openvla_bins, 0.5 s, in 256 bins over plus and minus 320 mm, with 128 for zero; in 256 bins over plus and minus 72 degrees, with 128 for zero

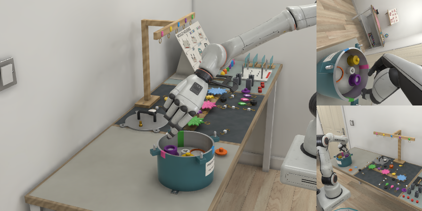R 54 83 1457, -49 75 45, -28 35 -89, 32, tips 21 30 177, 21 104 178, 8 61 105, -14 57 94, -30 55 84. Base. Camera 790, -3 -93 -37

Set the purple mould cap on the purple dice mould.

152 108 169 116 153 120 58 128 128 128 128 128 128 128 128 128 128 128 128 128 128 128 128 128 128
